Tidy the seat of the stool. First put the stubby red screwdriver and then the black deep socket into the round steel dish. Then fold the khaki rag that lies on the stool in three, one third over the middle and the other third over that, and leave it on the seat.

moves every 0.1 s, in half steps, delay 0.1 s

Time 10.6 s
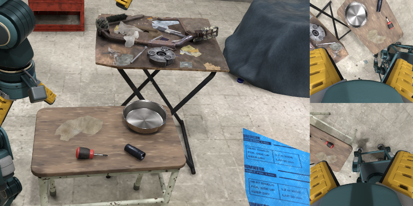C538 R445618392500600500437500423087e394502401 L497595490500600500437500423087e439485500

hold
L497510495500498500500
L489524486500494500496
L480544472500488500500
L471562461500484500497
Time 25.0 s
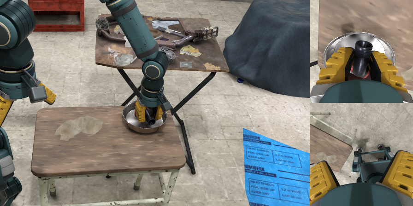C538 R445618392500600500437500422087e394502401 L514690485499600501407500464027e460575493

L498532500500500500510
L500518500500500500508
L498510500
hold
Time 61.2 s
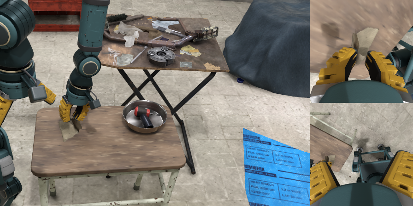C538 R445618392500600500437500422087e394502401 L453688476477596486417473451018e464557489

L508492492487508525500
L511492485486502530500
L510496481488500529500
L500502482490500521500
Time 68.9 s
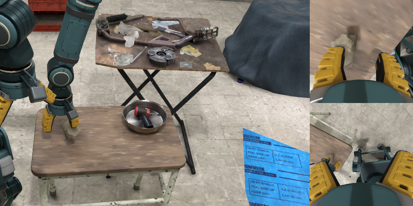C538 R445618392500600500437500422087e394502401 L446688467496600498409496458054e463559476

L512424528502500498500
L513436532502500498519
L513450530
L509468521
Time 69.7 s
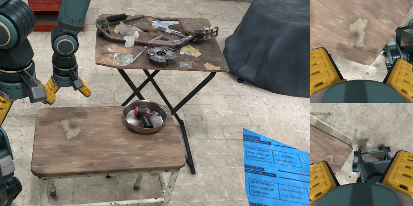C538 R445618392500600500437500422087e394502401 L449670475498600499409498458087e464538482

hold
hold
hold
hold
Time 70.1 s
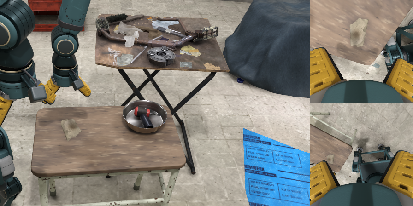C538 R445618392500600500437500422087e394502401 L449670475498600499409498458087e464538482

hold
hold
hold
hold
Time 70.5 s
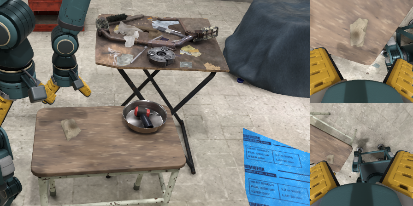C538 R445618392500600500437500422087e394502401 L449670475498600499409498458087e464538482

done
